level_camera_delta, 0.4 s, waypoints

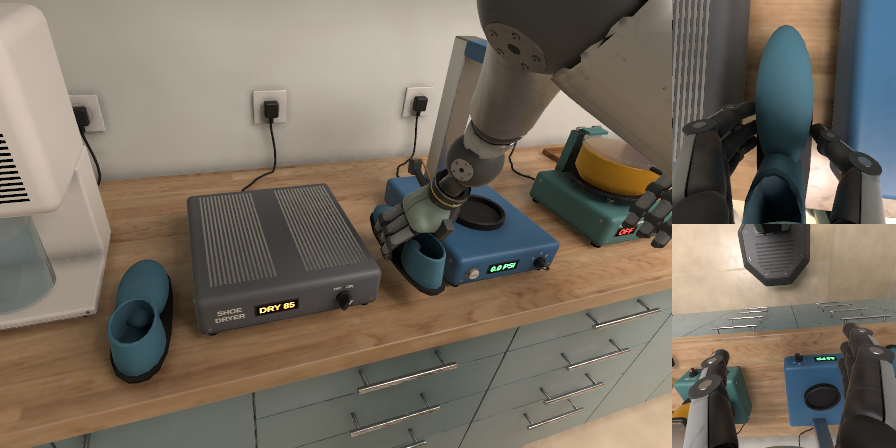R 522 290 479, 0 100 0, -95 0 -32, 126, tips 0 -75 145, 23 74 147, 0 74 147, -23 74 147. L 163 444 598, -21 91 37, 94 9 32, 55, tips 0 40 145, 23 -38 147, 0 -32 147, -23 -39 147. Camera 525, 4 57 82, 100 -8 0

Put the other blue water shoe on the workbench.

R500500500500500500500 L499551499500500500485t500486498i500509499m500507499r500505499
